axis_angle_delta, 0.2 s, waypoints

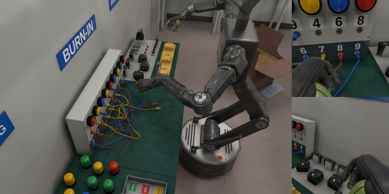R 440 -329 237, 13 55 -82, 92 24 31, 10, tips 18 29 106, 18 65 108, 7 43 74, -10 41 66, -21 39 59. L 535 198 98, 13 -54 -83, -97 -23 -1, 9, tips 17 -30 106, 18 -65 108, 7 -43 75, -10 -40 66, -21 -39 59. Base. Camera 283 1298 1030, 15 -72 -67, -98 -21 1

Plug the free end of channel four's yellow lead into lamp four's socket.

right position: 0.0 -0.1 0.0; rotation: -0.13 -0.05 -0.99 0.2; gripper: 1.1; thumb: 0.0 0.0 0.0; index: 0.0 0.0 0.0; middle: 0.0 0.0 0.0; ring: 0.0 -0.1 0.1; little: 0.1 0.0 -0.1
left position: -2.3 1.7 -0.2; rotation: 0.09 0.04 -1.00 17.6; thumb: 0.0 0.1 0.0; index: 0.0 0.0 0.0; middle: 0.0 0.0 -0.1; ring: 0.0 0.0 0.0; little: 0.0 0.0 0.0
base: 0.0 0.0 0.0
